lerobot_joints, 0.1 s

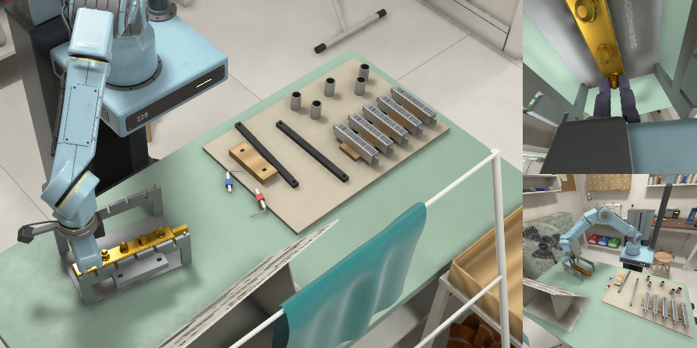R joints 36 46 -11 81 -8 63 -138, 508 -403 50, 0 0 -100, 95 -31 0, 12. Torso joints 518. Camera 1407 -803 1369, -48 45 -75, 66 75 3
{"j1.pos": 35.8, "j2.pos": 46.4, "j3.pos": -10.6, "j4.pos": 80.5, "j5.pos": -7.6, "j6.pos": 62.9, "j7.pos": -137.5, "grip.pos": 16, "t1.pos": 517.7}

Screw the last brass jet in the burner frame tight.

{"j1.pos": 33.1, "j2.pos": 46.9, "j3.pos": -15.0, "j4.pos": 80.4, "j5.pos": -4.3, "j6.pos": 64.2, "j7.pos": -123.4, "grip.pos": 0, "t1.pos": 517.7}
